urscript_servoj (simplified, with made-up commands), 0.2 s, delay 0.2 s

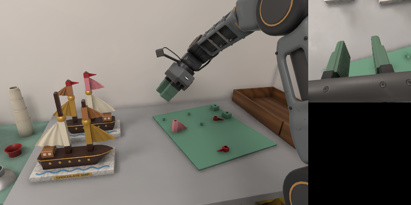R joints -5 24 94 45 68 71, 529 163 978, -3 66 -75, 100 7 1, 38. Torso joints 412. Base. Camera -105 317 1240, 89 -17 -41, -19 -98 0
servoj([-0.0829, 0.4275, 1.6319, 0.7881, 1.1893, 1.2355])
rq_move(153)
set_torso([0.412])
set_base([0.000, 0.000, 0.0000])

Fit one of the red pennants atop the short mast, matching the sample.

servoj([0.0995, 0.6088, 1.4289, 0.6675, 1.3250, 1.1003])
set_base([0.000, 0.000, -0.0003])
